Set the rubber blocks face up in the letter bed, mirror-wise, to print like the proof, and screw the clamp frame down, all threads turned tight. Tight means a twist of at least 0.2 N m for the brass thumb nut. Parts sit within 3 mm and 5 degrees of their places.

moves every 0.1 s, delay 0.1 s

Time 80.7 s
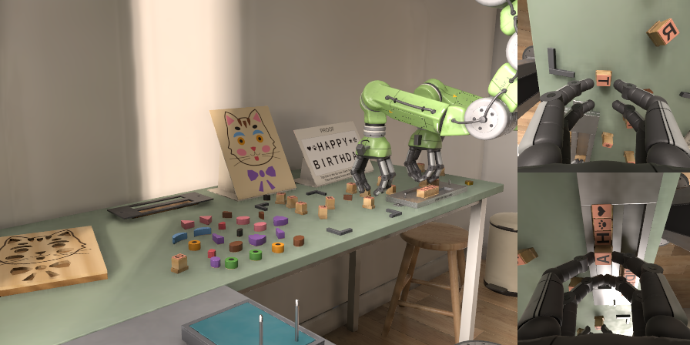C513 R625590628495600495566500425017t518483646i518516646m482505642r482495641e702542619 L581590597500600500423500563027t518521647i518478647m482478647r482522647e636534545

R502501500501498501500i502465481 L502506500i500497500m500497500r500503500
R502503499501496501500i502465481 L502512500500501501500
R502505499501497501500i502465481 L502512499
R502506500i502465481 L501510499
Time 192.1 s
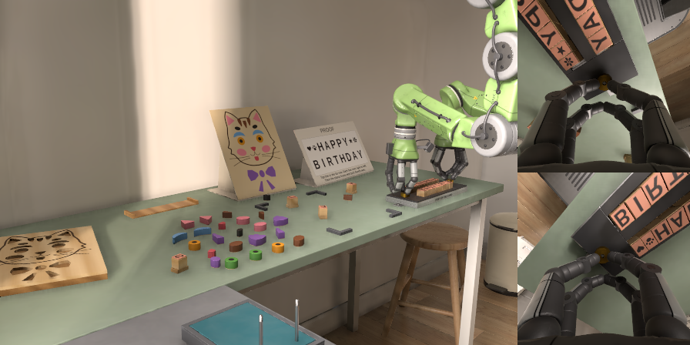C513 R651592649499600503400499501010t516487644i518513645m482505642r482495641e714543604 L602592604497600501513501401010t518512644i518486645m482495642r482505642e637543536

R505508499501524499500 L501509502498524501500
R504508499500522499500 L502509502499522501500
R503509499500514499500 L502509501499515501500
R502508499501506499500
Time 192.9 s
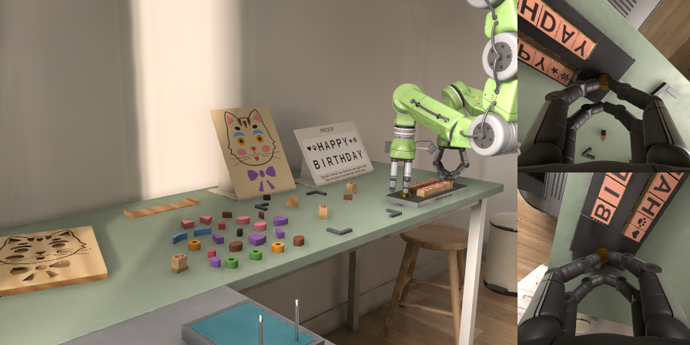C513 R653592649500600503407499538009t516488644i518513644m482505642r482495641e715544604 L602592605497600501476501403010t519512644i518486645m482495642r482505642e636543537

R504508498500522499500 L502509501499522500500
R505508497500527499500 L503509502500527500500
R504508497500526499500 L503509501500527500500
R503508498500518499500 L503509500500518501500
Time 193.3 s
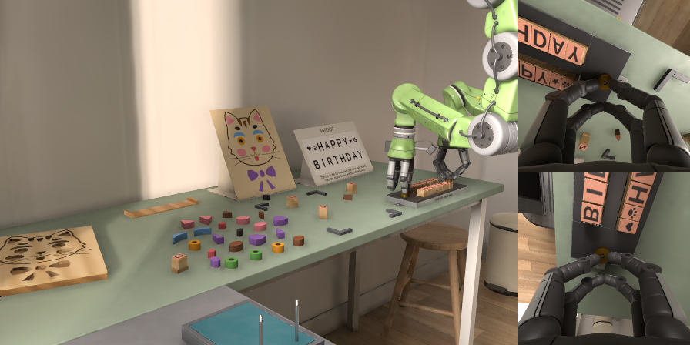C513 R654592648501600502424499565009t515488644i518513644m482505642r482495641e715544603 L602592607498600502446501416010t520513644i518486645m482495642r482505642e636543537

L502509499499509501500
R502508499
hold
hold
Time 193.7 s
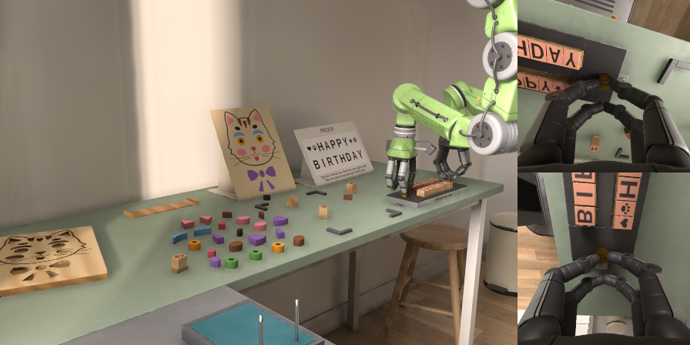C513 R654592648500600502428499569009t515488644i518513644m482505642r482495641e715544603 L603592607498600502441500419010t521513644i518487644m482495642r482505642e636542538

R502506499t502517492i500473486m500482490r500518490 L500507498t499481491i500527485m500519489r500481489
R502503499t501507497i500486494m500495498r500505498 L500504498t499491496i500514494m500506497r500495497
R502502499t501495502i500503501m500511504r500489504 L500500498t499504501i500498501m500489504r500511504
R501500499501499498500t503490503i500509502m500517505r500483505 L500496498t498509502i500491502m500483505r500517505
R499500501501482499500t503489503i500511502r500485504 L501492498t499511502i500490502
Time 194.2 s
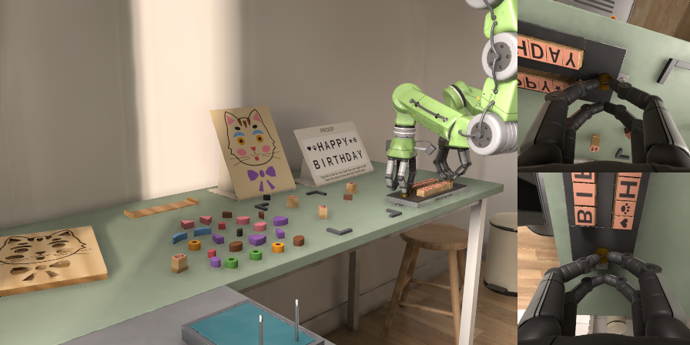C513 R654592648501600502428499570010t516487644i518513644m482509643r482491643e716544603 L602592607498600502440500420012t520514644i518486645m482491643r482509643e636542537

R497500502501463500500t503488503i500510502m500510502 L501489499t499507502m500490502
R495500502500454500500i500504501 L501492499501500500500t499502501i500497501
R494500501500452500500t501500500
R493500501501452500500t500502499i500499500
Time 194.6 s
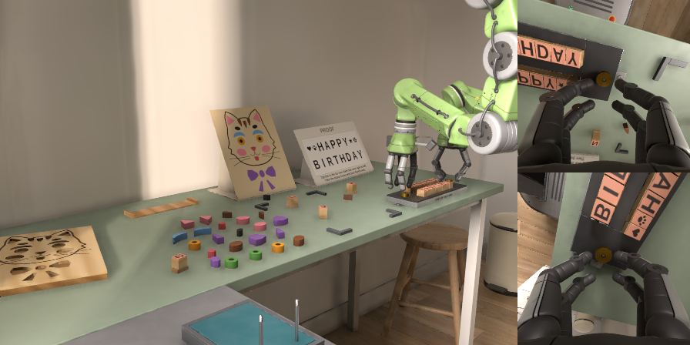C513 R653592649501600503406500533031t519476647i518523647m482522647r482479646e715543604 L603589607497600502440500420029t519523647i518477646m482478646r482521647e636542537

R494501500501455500500
R496501499500472500500
R499502499500489500500
hold
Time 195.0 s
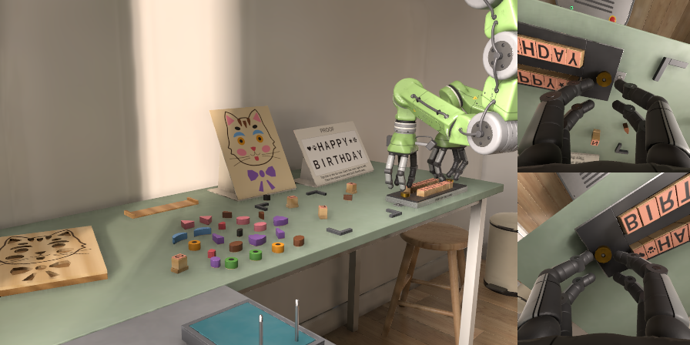C513 R651592649499600503403500475029t519478646i518522647m482522647r482479646e714543604 L603589607498600502440501420029t518522647i518478647m482478646r482522647e636542537

hold
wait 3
R501501499
hold
hold
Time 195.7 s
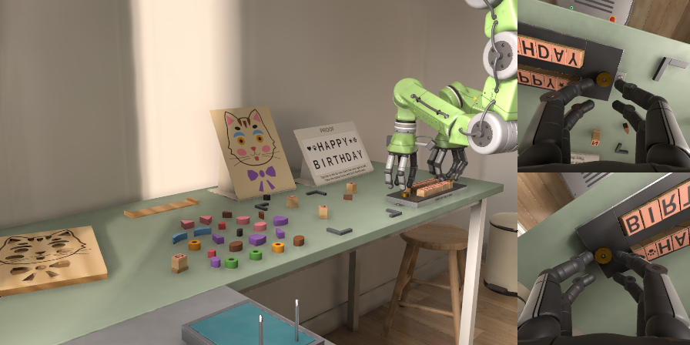C513 R651593649499600504404500473029t519478646i518522647m482522647r482479646e714543604 L603589607498600502440501420029t518522647i518478647m482478646r482522647e636542537

hold
Rt499505500i500494500m500494500r500505500
Rt499510500i500489500m500489500r500510500
Rt500503500i500495499m500495499r500505499
Rt500510496i500483493m500485493r500515494
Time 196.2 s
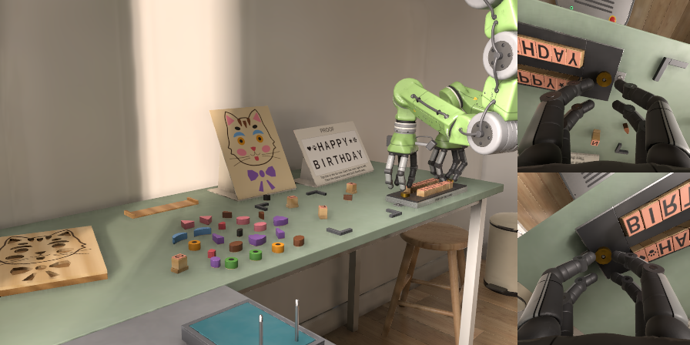C513 R651593649499600504404500473021t518482647i518519648m482515647r482485646e714543604 L603589607498600502440501420029t518522647i518478647m482478646r482522647e636542537

R500500500t500519490i500471484m500475486r500525486
Rt500524487i500465479m500470482r500530482
Rt500523488i500466481m500479487r500521487
Rt500518492i500471485m500480489r500520489
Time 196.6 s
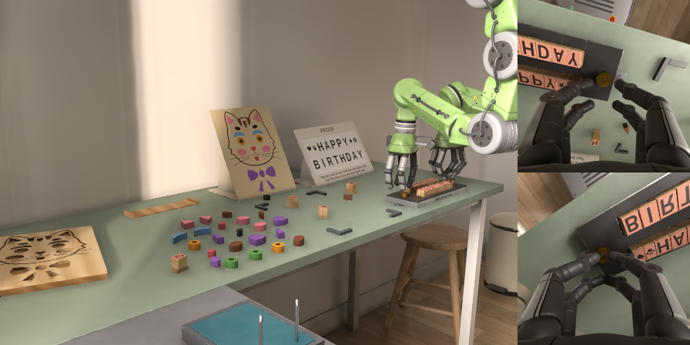C513 R650592649499600504404500474010t518487644i518513644m482505641r482495641e714543604 L603589607498600502440501420029t518522647i518478647m482478646r482522647e636542537

Ri500470484m500479489r500521489
Rt500520491i500469483m500478488r500522488
Rt500520490m500478487r500523487
R501503499500500500500
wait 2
R501505499
R501507499500501500500
R503508499500508500500
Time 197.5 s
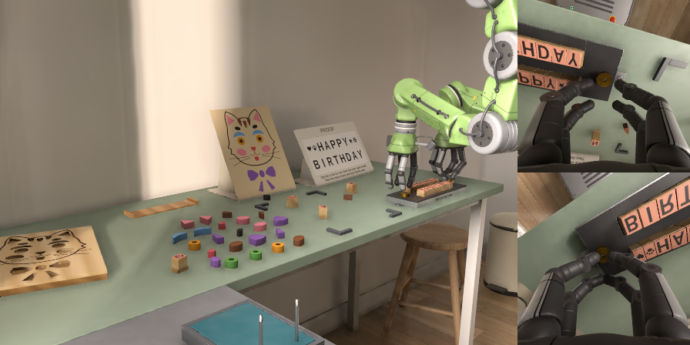C513 R650592649499600503403500474010t518488644i518513645m482505642r482495642e714543604 L603589607498600503440501420029t518522647i518478647m482478646r482522647e636542537

R504509500500517500500
R504509500500522500500
R505509500500524499500
R505509499500525499500
